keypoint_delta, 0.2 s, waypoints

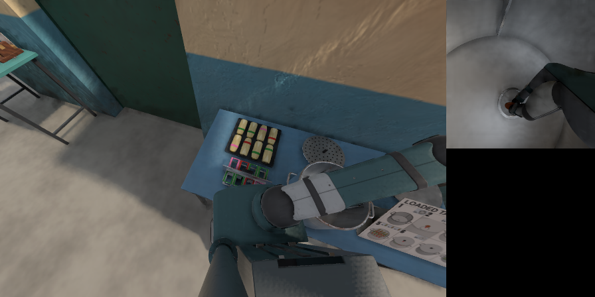R 505 865 155, -44 89 -10, 87 45 20, 0, tips 15 36 125, 18 50 125, 6 46 63. Base. Head -2 61. Camera 895, 0 88 48, 100 0 0

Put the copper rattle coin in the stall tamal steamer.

R500500500496498499504502501t500494499i498509502m500500501 B500500500
